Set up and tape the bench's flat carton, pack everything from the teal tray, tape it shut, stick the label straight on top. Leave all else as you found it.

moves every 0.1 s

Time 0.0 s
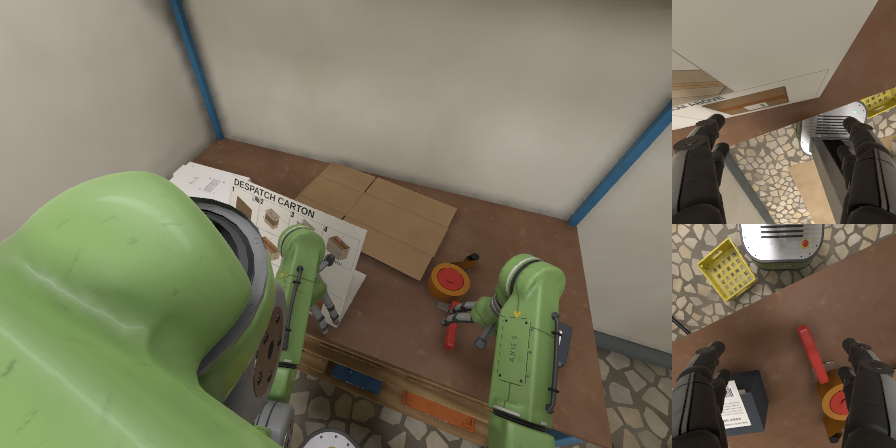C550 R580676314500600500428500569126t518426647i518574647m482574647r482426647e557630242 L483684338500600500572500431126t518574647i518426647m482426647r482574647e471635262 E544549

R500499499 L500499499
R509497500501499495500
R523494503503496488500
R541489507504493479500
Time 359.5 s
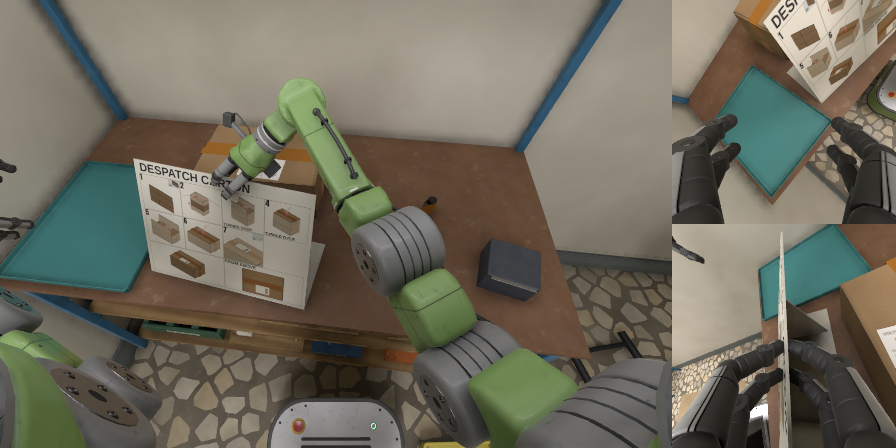C555 R440625360428568486524542587000t519495646i518509646m482507647r482493646e520589300 L351609337522586546548531418105t518560647i518440647m482440647r482561647e399586272 E500555

Rt500498500i500500499m500501500r500499500
Rt500498500i500501499m500501500r500499500
R501499498t500497500i500501500m500502500r500498500
Rt500494500i500505500m500507499r500494500
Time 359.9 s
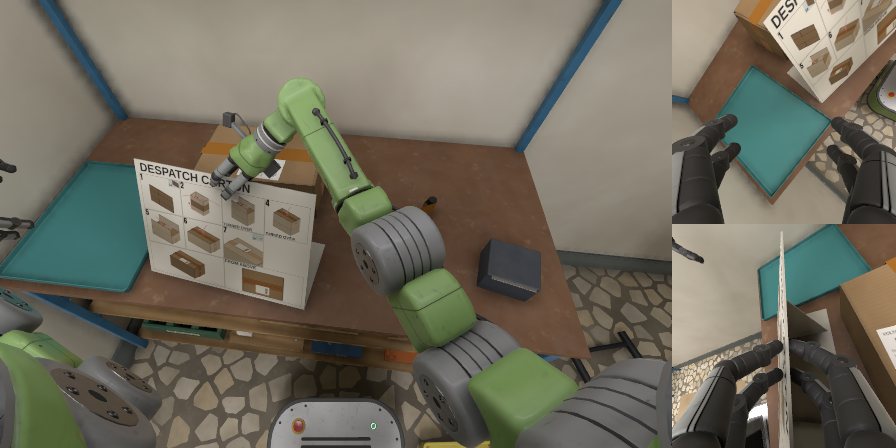C555 R440625360428569487524542587003t519492646i518511646m482509647r482491646e520589300 L351609337522586546548531418105t518560647i518440647m482440647r482561647e399586272 E500555

Rt500489500i500511500m500513499r500489500
Rt500491501i500511500m500510500
Ri500505500m500506500
Rt500497500m500501500
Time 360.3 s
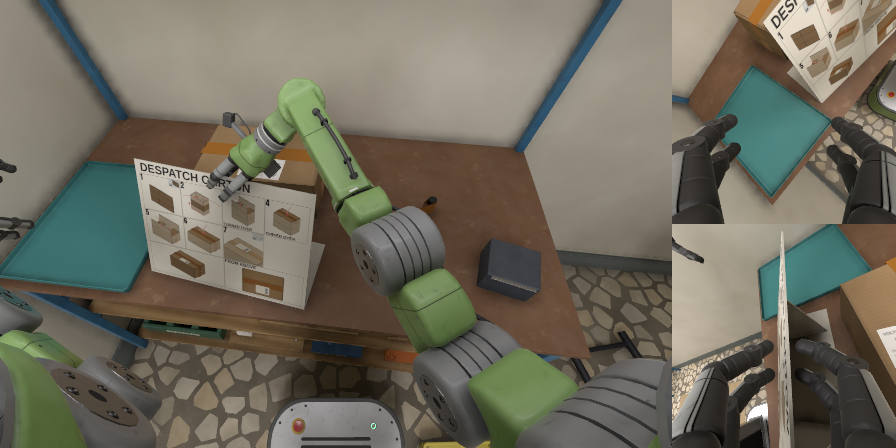C555 R440625360428569487524542588024t519481646i518521646m482520646r482480646e520589300 L351609337522586546548531418105t518560647i518440647m482440647r482561647e399586273 E500555

hold
Rt500499500
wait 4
R503499499
hold
hold
hold
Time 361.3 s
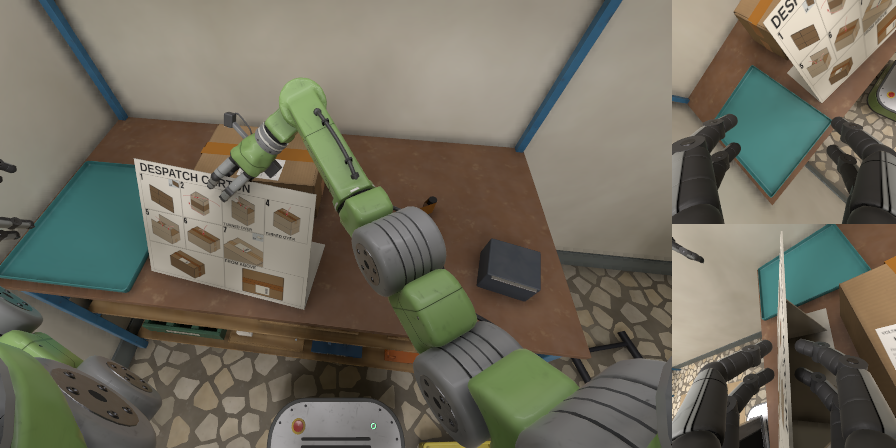C555 R440625360428568487524542587024t519480646i518520646m482520646r482480646e520589300 L351609337522586546548531418105t518560647i518440647m482440647r482561647e399586273 E500555

R503491503t500499500i500501500m500501500r500499500e499496505
R504482507t500497500i500503500m500503500r500497500
R507473511
R511468512
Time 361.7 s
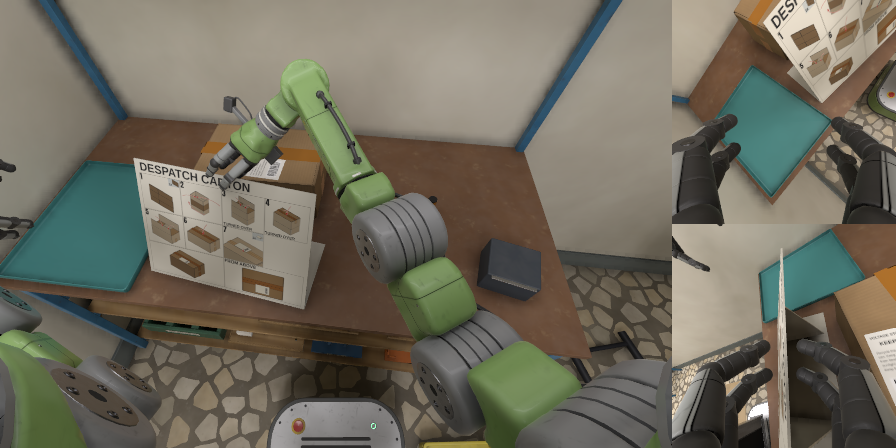C555 R442617364428568486524542588029t519477647i518523646m482523646r482478646e520585302 L351609337522586546548531418105t518560647i518440647m482440647r482561647e399586273 E500555

R525464505
R540463495
R551464487
R553465485
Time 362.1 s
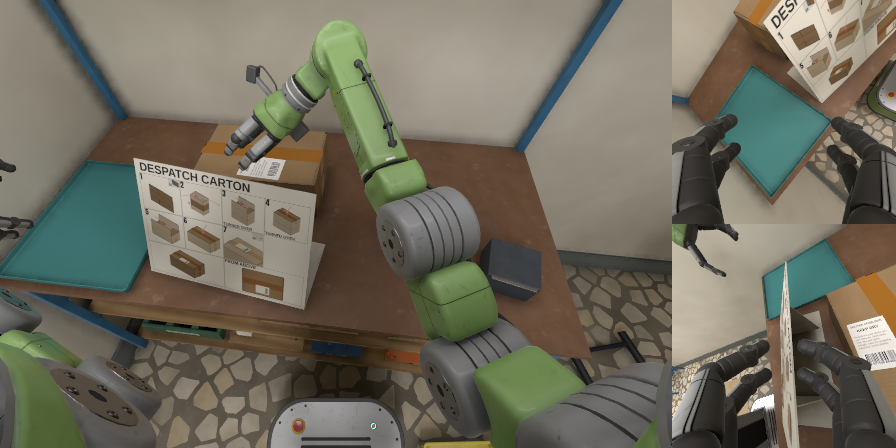C555 R458602362428568488524542588030t519477647i518523646m482523646r482477646e528579300 L351609337522586546548531418105t518560647i518440647m482440647r482561647e399586272 E500555

R546471486
R535479489
R519489494
hold
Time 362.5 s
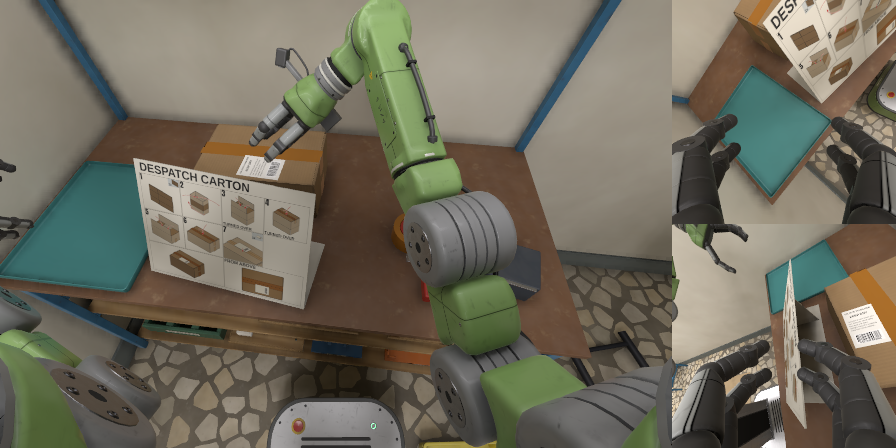C555 R469595359428568487524542588030t519477647i518523646m482523646r482477646e534576296 L351609337522586546548531418105t518560647i518440647m482440647r482561647e398586273 E500555

hold
R501500498
hold
R502499498
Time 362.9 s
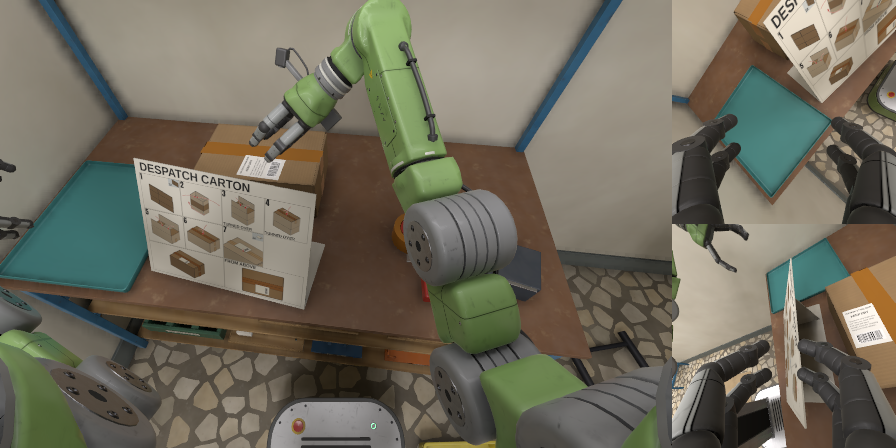C555 R469595359428569487524542588030t519477647i518523646m482523646r482477646e535575296 L351609337522586546548531418105t518560647i518440647m482440647r482561647e399586273 E500555

hold
hold
hold
hold
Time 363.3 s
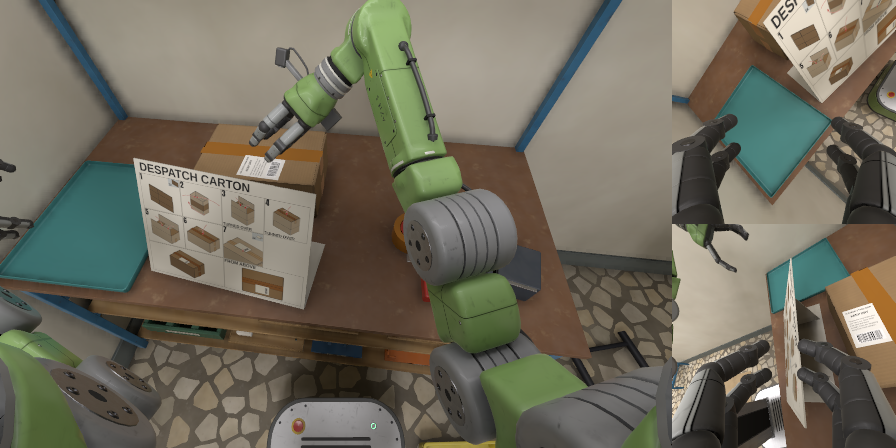C555 R469595359428569486524542588030t519477647i518523646m482523646r482477646e535575296 L351609337522586546548531418105t518560647i518440647m482440647r482561647e399586273 E500555

hold
hold
hold
hold
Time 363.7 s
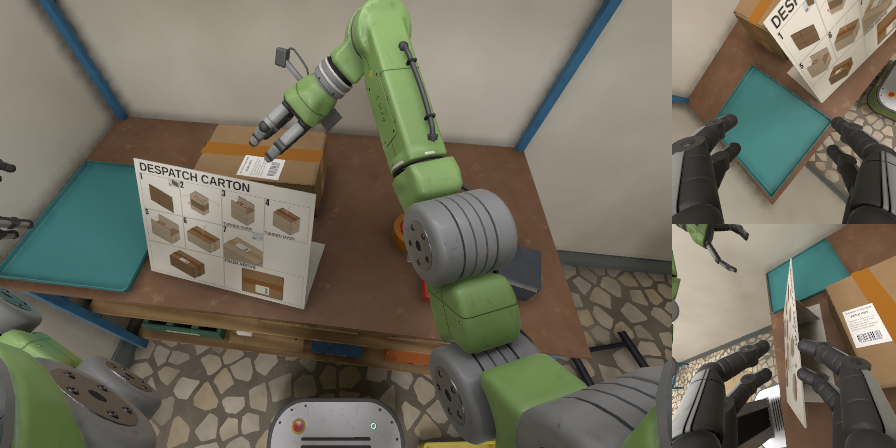C555 R469595359428569487524542588030t519477647i518523646m482523646r482477646e535575296 L351609337522586546548531418105t518560647i518440647m482440647r482561647e399586273 E500555

done
